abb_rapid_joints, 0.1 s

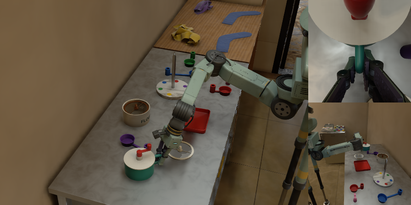R joints 17 106 -92 106 -92 71 54, 684 346 839, 28 22 -93, 61 -79 0, 11. Torso joints 580. Base. Camera 356 1481 1965, 25 -78 -58, -95 -31 1
MoveAbsJ [16.6,106.1,-91.9,105.7,-91.9,71.0,53.9], vmax, fine, tool0;
g_MoveTo 11.0;
Set_torso [579.8];
Set_base [0.0,0.0,0.0];

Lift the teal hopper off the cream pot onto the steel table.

MoveAbsJ [16.7,105.7,-92.5,106.3,-93.1,70.2,54.6], vmax, fine, tool0;
g_MoveTo 0.0;
Set_base [-0.2,-0.1,0.0];
